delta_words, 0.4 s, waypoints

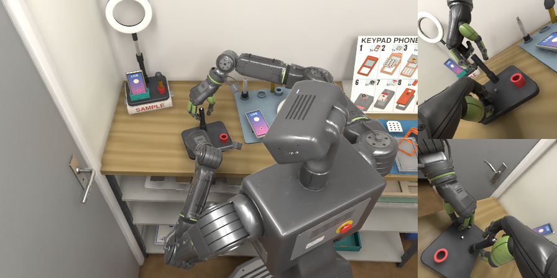R -72 1036 941, 0 100 -1, -93 0 -37, 26, tips 15 26 125, 23 67 125, 6 67 125, -10 40 66, -21 40 59. L -83 1116 846, -10 95 28, 31 30 -90, 2, tips 15 -39 124, 24 -56 125, 6 -56 125, -10 -40 66, -22 -39 60. Base. Camera 1148, -4 78 62, 100 5 0

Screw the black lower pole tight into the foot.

R left 1 down 1 away 2 ccw 20 close 13t500509500i500493500m500498500r500501500l500499501 L right 1 down 18 near 1 tipnear 1 open 21t504520504i500500500m500500500r500500500l500500500 B500500500
